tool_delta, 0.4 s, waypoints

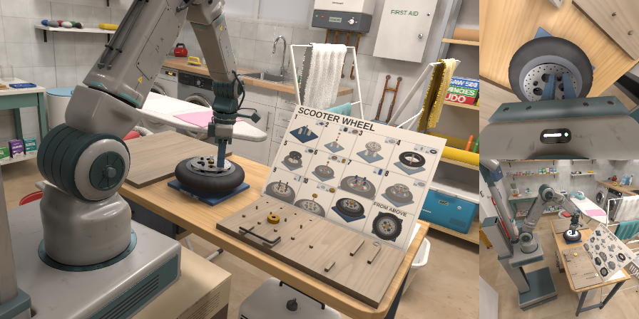R -17 385 990, -1 100 -1, 4 -1 -100, 15. Base. Camera 482, 4 35 94, 99 -10 0

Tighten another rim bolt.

R500501500500500393500 B500500500
